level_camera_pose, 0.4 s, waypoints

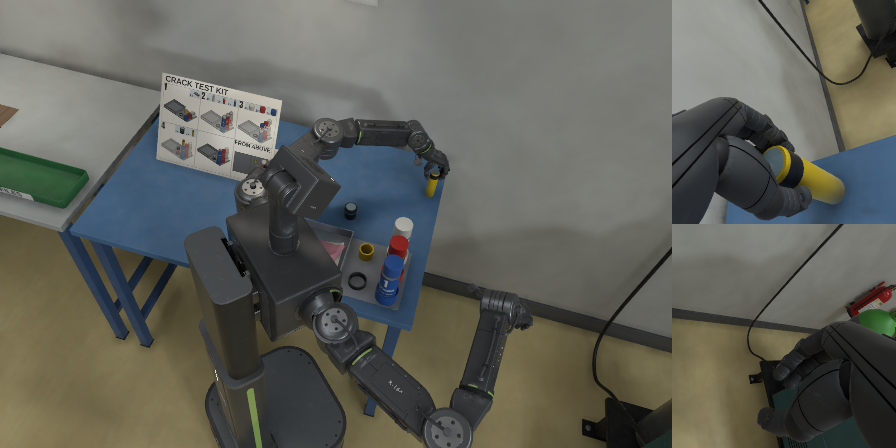R 483 1143 637, 0 100 0, 87 -1 50, 27, tips 13 20 104, 17 59 105, 3 59 105, -10 59 102, -23 61 92. L 404 1265 1247, 0 100 0, -100 0 -7, 31, tips 13 -17 104, 17 -60 105, 3 -61 105, -10 -61 102, -23 -62 92. Base. Camera 1356, 5 78 63, 100 -6 0
R621786409500600500587499550027t500500500i500500500m500500500r500500500l500500500 L601816562500600500400500493031t500500500i500500500m500500500r500500500l500500500 B500500500

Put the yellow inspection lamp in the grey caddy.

L601816562500600500400500493024i500501500m500508500r500508500l500508500
